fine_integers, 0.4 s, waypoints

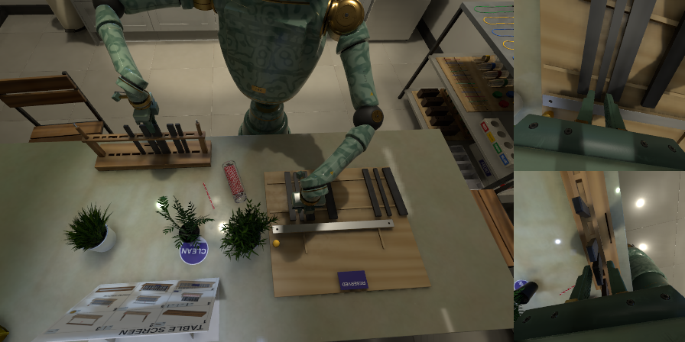R 441 -324 221, 2 -2 -100, -92 -39 -1, 28. L 509 313 78, 0 2 -100, -39 92 2, 19. Base. Camera 899 243 1013, -46 -14 -88, -34 94 2
44060,-32380,22057,26131,-17326,454,2791,50855,31328,7788,6301,-30766,-292,1892,0,0,0

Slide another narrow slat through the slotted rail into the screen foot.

43990,-32288,27065,26125,-17329,447,2791,50856,31321,7790,6299,-30771,-289,1892,9,-19,2
